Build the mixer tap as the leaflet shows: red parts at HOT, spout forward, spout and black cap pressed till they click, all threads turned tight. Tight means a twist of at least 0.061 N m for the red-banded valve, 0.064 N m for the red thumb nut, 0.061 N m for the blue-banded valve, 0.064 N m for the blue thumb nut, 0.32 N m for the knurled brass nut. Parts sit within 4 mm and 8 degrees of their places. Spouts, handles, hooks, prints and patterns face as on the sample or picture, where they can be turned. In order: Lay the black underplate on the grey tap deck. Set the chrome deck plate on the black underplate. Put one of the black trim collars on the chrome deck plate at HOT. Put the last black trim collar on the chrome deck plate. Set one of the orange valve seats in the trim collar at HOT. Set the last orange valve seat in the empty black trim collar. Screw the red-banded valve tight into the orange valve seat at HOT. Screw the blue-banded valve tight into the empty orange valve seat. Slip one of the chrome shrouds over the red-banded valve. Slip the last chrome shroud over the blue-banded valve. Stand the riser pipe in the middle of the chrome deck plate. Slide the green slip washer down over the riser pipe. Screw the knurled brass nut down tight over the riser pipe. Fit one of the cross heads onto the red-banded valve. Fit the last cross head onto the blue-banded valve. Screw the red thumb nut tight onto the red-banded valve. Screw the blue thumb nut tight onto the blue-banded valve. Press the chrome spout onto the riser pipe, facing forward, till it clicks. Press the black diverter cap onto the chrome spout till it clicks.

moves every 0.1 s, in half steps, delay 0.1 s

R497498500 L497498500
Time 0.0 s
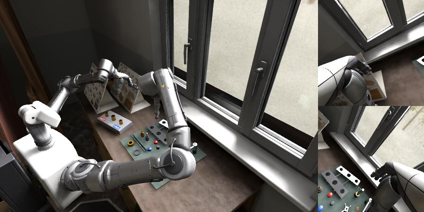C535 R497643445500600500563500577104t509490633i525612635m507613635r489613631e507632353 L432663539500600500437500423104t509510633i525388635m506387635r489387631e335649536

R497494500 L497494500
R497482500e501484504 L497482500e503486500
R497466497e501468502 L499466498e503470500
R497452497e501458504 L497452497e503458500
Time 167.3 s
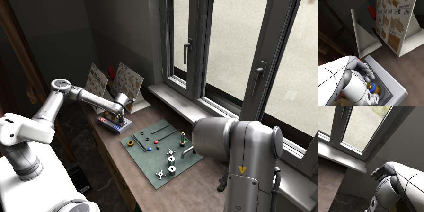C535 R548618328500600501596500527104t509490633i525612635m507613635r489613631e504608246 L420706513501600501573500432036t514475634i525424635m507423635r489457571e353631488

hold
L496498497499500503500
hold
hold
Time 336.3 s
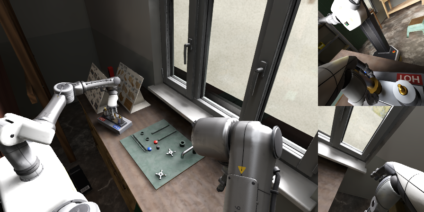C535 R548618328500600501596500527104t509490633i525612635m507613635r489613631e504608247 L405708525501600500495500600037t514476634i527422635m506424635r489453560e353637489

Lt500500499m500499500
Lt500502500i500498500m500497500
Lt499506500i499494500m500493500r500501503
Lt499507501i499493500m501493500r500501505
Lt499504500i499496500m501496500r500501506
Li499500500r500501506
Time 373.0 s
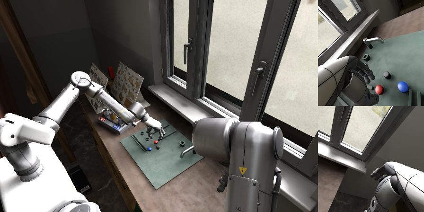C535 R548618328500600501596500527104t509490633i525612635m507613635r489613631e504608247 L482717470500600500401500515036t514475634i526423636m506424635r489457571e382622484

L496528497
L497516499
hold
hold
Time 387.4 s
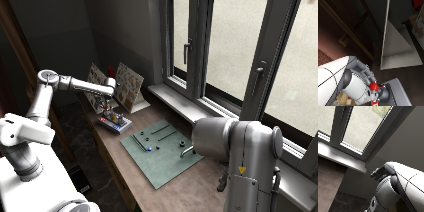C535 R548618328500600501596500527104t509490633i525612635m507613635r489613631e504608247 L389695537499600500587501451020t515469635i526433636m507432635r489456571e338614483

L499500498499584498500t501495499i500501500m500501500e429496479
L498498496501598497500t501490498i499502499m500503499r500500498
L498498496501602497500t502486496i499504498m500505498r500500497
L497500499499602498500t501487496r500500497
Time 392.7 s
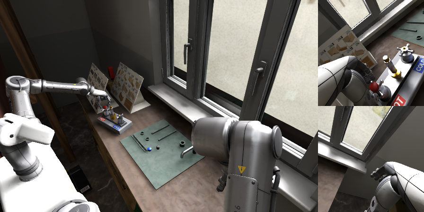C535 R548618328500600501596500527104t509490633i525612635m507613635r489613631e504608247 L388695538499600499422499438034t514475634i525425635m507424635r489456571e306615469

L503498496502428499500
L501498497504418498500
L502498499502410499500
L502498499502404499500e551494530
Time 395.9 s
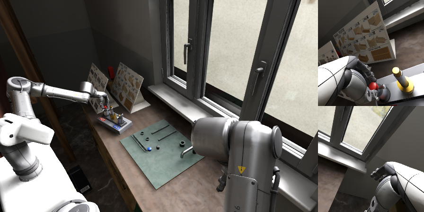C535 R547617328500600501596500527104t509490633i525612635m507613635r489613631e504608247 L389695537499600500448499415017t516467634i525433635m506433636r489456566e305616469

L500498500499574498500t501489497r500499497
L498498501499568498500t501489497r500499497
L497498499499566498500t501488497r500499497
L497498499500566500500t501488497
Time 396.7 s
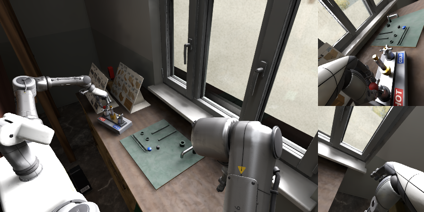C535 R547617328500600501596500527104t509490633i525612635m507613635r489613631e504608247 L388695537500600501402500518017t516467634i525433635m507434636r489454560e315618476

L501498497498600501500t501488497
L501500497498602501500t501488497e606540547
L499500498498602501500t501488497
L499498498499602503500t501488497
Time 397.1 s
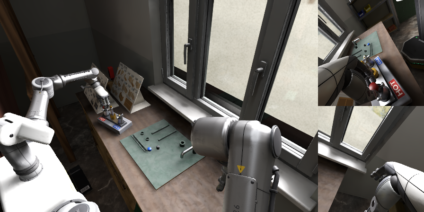C535 R547618328500600501596500527104t509490633i525612635m507613635r489613631e504608247 L388695537501600501442500581017t516467634i526433635m507434636r488454560e335626485

L501500497499602503500t501488497e614528522
L500500496500600504500t501489496m500506497e606512514
L500498496500602504500t501489496
L499498498500600504500t501488497
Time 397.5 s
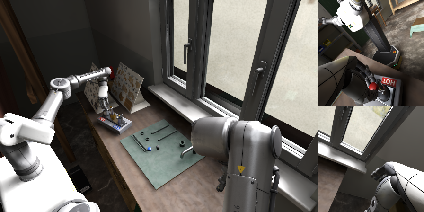C535 R548618328500600500596500527104t509490633i525612635m507613635r489613631e504608247 L389695537502600501504499600017t516467634i526433635m507434635r488454560e354630488

L499498498500572504500t501488497
L498498496500530504500t500489497
L498498496t500489497i499506498
Lt500489497
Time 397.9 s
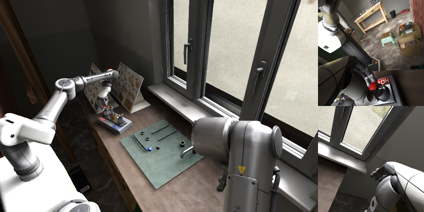C535 R547617328500600501596500527104t509490633i525612635m507613635r489613631e504608247 L389696537501600500536500593017t516467634i526433635m507433635r488454560e357630488

Lt500490498i499505499m500505498
L499496498501502502500t500496499i500502499m500502499e515494499
L500496500501506502500t500500499i500499500m500499500
Lt500501500
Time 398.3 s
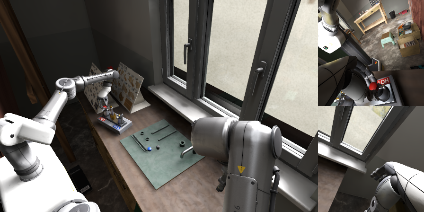C535 R548618328500600501596500527104t509490633i525612635m507613635r489613631e504608247 L389695538501600500538500592020t516467634i526431635m507432636r488454560e358629488

Li499500500
L496498497501486502500t500502501i499500500m500500499
L496498497501466502500t500502500i500499500m500498500
L497498499500440500500t499505500i500495500m500493500r500501502
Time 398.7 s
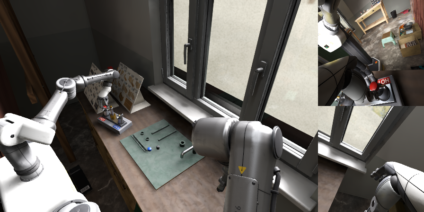C535 R548618328500600501596500527104t509490633i525612635m507613635r489613631e504608247 L389695537500600500521500598023t515469634i526429636m507430635r488454560e358630488

L497498499500416500500t499505500i500493500m500493500r500501505e475500499
L496498497500404500500i500496500r501503507
L496496497500400500500r501502507e426480490
L496496497499398498500r500501506
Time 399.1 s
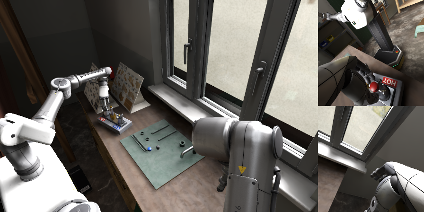C535 R548618328500600501596500527104t509490633i525612635m507613635r489613631e504608247 L389695538499600500460499592033t515474634i526424636m507424635r489457567e346627487

L496496497501400497500r500500504
L496498497501400497500e399466468
L498498496501400497500
L498498496501400497500
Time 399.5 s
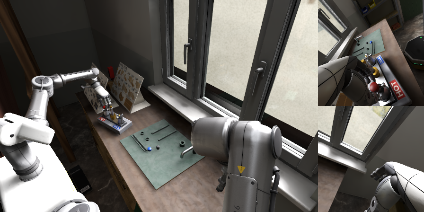C535 R547617328500600501596500527104t509490633i525612635m507613635r489613631e504608247 L389695538499600500408499539033t515474634i526424636m507424635r489457571e325620480

L496498497502398499500
L496498497502408499500
L500496496504422498500
L501498497504428498500e464486473
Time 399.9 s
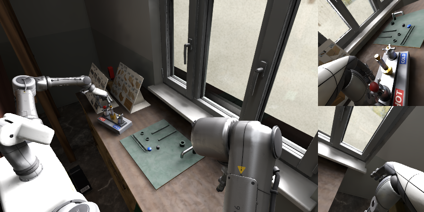C535 R547617328500600501596500527104t509490633i525612635m507613635r489613631e504608247 L388695538498600499406498465033t515474634i526424636m507424635r489457571e310615472

L501498497504432498500
L502498495502434499500
L502498495502434499500
L501500497504426498500
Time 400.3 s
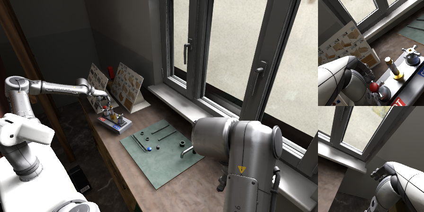C535 R548618328500600501596500527104t509490633i525612635m507613635r489613631e504608247 L389695537499600499430498428033t515474634i526424636m507424635r489457571e305615468

L501498497504420498500
L502498499502412499500
L502498499500404500500e551496530
L502498499500400500500
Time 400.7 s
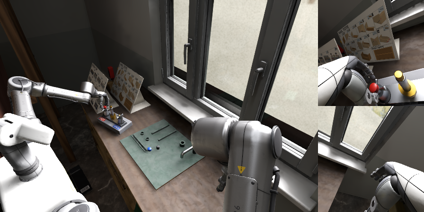C535 R547618328500600501596500527104t509490633i525612635m507613635r489613631e504608247 L389695538501600499498499400033t515474634i526424636m507424635r489457571e311615472

L499498498501400502500
L499500498501400502500e592496541
L499500498499398503500
L499498498499400503500
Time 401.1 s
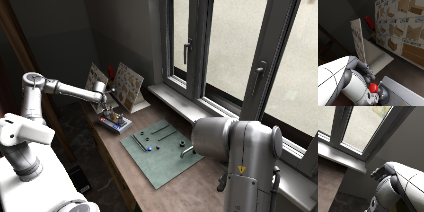C535 R548618328500600501596500527104t509490633i525612635m507613635r489613631e504608247 L389695538501600500568499426033t515474634i526424636m507424635r489457571e327615480

L500498496499400503500e598498527
L500498496499422503500
L502496495497462504500
hold
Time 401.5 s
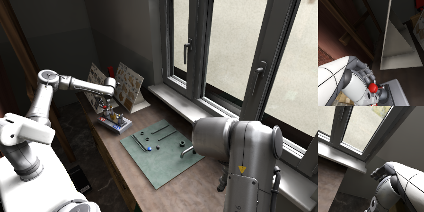C535 R548618328500600501596500527104t509490633i525612635m507613635r489613631e504608247 L389695538500600501593500463033t515474634i526424636m507424635r489457571e341615483

hold
hold
L497500499500502500500t501496500i500504500m500504500
L496502497t501494500i500506500m500505500
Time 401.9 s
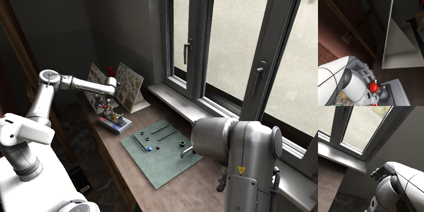C535 R548618328500600501596500527104t509490633i525612635m507613635r489613631e504608247 L389695538499600500593500463032t515473634i526425636m507425635r489457571e342615483

L496502497500504500500i500506500m500505500
L496500497500506500500t501495500i500506500m500505500
L497498499500506500500t501496500i500506500m500505500
L497498499500508500500t500501500i500506500m500505500
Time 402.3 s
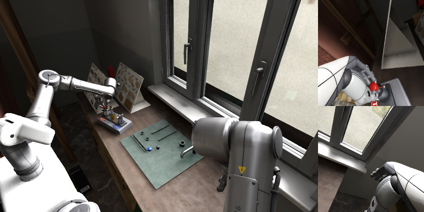C535 R548618328500600501596500527104t509490633i525612635m507613635r489613631e504608247 L389695537499600500591501459020t515468635i526432636m507431636r489457571e341615483

L497498499500516500500t500498499i500502499m500501499
L499498498499530498500t501493498i499503498m500502498r500500499
L499500498499562498500t501490498m500502499r500500497
L497498499502590499500t501492498i499504499
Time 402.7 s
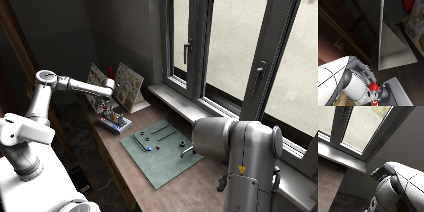C535 R548618328499600501596500527104t509490633i525612635m507613635r489613631e504608247 L389696537499600500571500430018t516467634i526433635m507432635r489457569e334615482

L497498499501602497500t501493498r500500497e413498469
L497498499499606498500t501493498r500500497
L497498499499608498500t501493498r500500497
L497498499501608497500
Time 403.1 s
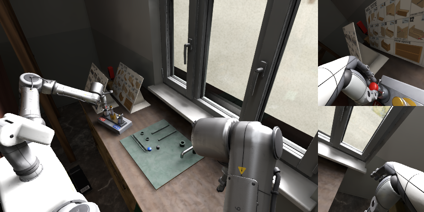C535 R547618328500600501596500527104t509490633i525612635m507613635r489613631e504608247 L389696537499600499509499400018t516468634i526434636m507432635r489457566e315615474

L497498499501608497500t501493499r500499498
L497498499499604498500
L497498499498590496500
L497498499498574496500t500493498r500499499
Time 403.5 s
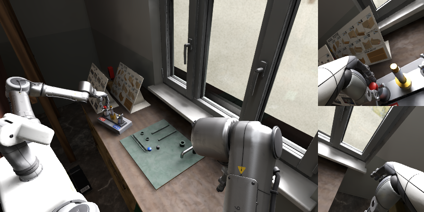C535 R547617328500600501596500527104t509490633i525612635m507613635r489613631e504608247 L389696537498600500438499421018t516467634i526433636m507432635r489456564e305616468

L498498501499568498500e511488504
L498498501499566498500
L498498501502564499500
L497498499500564500500e527514522
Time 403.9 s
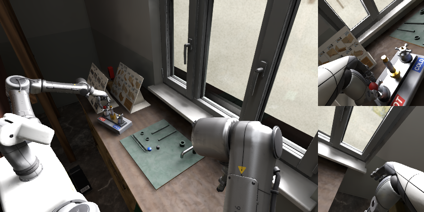C535 R548618328500600501596500527104t509490633i525612635m507613635r489613631e504608247 L388696537499600501408500460018t516467634i526433636m507432635r489455563e308614470

L498498501498574501500e536530531
L500498500497590499500
L499498498497604499500
L499498498497608499500
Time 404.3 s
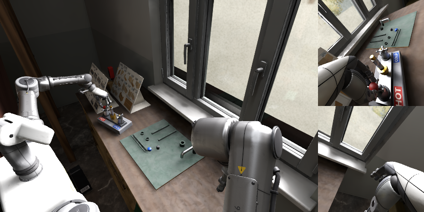C535 R547617328500600501596500527104t509490633i525612635m507613635r489613631e504608247 L388696537500600501403499525018t516467634i526433636m507432636r489455563e318621478

L501498497498608501500
L501498497498606501500e617540542
L499498498499606503500
L501498497500608504500t500494499m500504498e622526524
